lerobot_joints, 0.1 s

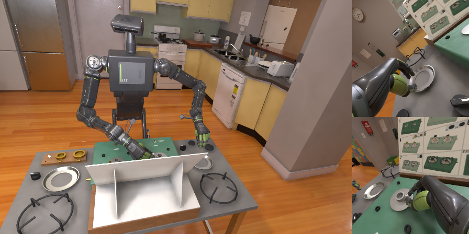R joints 34 13 -41 79 56 -40 34, 550 69 94, -11 78 -62, 99 17 4, 0, tips 15 37 124, 16 58 126, 7 44 67, -10 42 60, -21 40 54. L joints -5 64 -18 111 4 -31 62, 487 375 79, 43 1 -90, -90 0 -43, 21, tips 15 -29 125, 23 -65 126, 6 -65 125, -10 -40 66, -21 -39 60. Torso joints 424. Camera 1334 -94 799, -82 28 -50, 26 96 11
{"right_j1.pos": 34.2, "right_j2.pos": 12.9, "right_j3.pos": -41.3, "right_j4.pos": 79.3, "right_j5.pos": 56.5, "right_j6.pos": -40.3, "right_j7.pos": 34.2, "right_grip.pos": 0, "right_thumb_x.pos": 15.4, "right_thumb_y.pos": 36.7, "right_thumb_z.pos": 124.1, "right_index_x.pos": 15.8, "right_index_y.pos": 57.8, "right_index_z.pos": 125.6, "right_middle_x.pos": 6.5, "right_middle_y.pos": 44.0, "right_middle_z.pos": 67.2, "right_ring_x.pos": -9.9, "right_ring_y.pos": 41.7, "right_ring_z.pos": 60.0, "right_little_x.pos": -21.1, "right_little_y.pos": 40.0, "right_little_z.pos": 54.1, "left_j1.pos": -5.1, "left_j2.pos": 64.1, "left_j3.pos": -18.2, "left_j4.pos": 110.7, "left_j5.pos": 4.1, "left_j6.pos": -30.8, "left_j7.pos": 61.8, "left_grip.pos": 22, "left_thumb_x.pos": 15.1, "left_thumb_y.pos": -28.6, "left_thumb_z.pos": 124.5, "left_index_x.pos": 23.4, "left_index_y.pos": -65.1, "left_index_z.pos": 125.5, "left_middle_x.pos": 6.0, "left_middle_y.pos": -65.0, "left_middle_z.pos": 125.4, "left_ring_x.pos": -9.8, "left_ring_y.pos": -40.3, "left_ring_z.pos": 66.2, "left_little_x.pos": -21.5, "left_little_y.pos": -39.4, "left_little_z.pos": 59.7, "t1.pos": 424.5}

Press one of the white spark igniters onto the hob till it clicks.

{"right_j1.pos": 33.9, "right_j2.pos": 12.9, "right_j3.pos": -41.4, "right_j4.pos": 78.8, "right_j5.pos": 56.9, "right_j6.pos": -39.8, "right_j7.pos": 33.4, "right_grip.pos": 0, "right_thumb_x.pos": 15.8, "right_thumb_y.pos": 41.0, "right_thumb_z.pos": 123.0, "right_index_x.pos": 15.9, "right_index_y.pos": 53.6, "right_index_z.pos": 124.3, "right_middle_x.pos": 6.5, "right_middle_y.pos": 44.1, "right_middle_z.pos": 67.3, "right_ring_x.pos": -10.0, "right_ring_y.pos": 41.9, "right_ring_z.pos": 59.4, "right_little_x.pos": -20.7, "right_little_y.pos": 39.9, "right_little_z.pos": 54.1, "left_j1.pos": -5.1, "left_j2.pos": 64.1, "left_j3.pos": -18.2, "left_j4.pos": 110.7, "left_j5.pos": 4.1, "left_j6.pos": -30.7, "left_j7.pos": 61.7, "left_grip.pos": 22, "left_thumb_x.pos": 15.2, "left_thumb_y.pos": -28.5, "left_thumb_z.pos": 124.5, "left_index_x.pos": 23.8, "left_index_y.pos": -65.8, "left_index_z.pos": 125.1, "left_middle_x.pos": 6.0, "left_middle_y.pos": -65.1, "left_middle_z.pos": 125.5, "left_ring_x.pos": -9.9, "left_ring_y.pos": -40.6, "left_ring_z.pos": 66.4, "left_little_x.pos": -20.9, "left_little_y.pos": -39.4, "left_little_z.pos": 58.9, "t1.pos": 424.5}
